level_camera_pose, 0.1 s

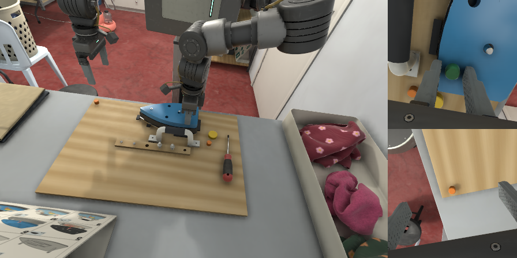R -287 403 586, 0 100 0, -6 0 -100, 110. L 35 503 490, 0 100 1, 7 -1 100, 28. Camera 1367, 8 75 65, 99 -11 0
R428601396500600500494500400110 L509626372500600501507499600028

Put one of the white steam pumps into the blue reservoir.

L509625372
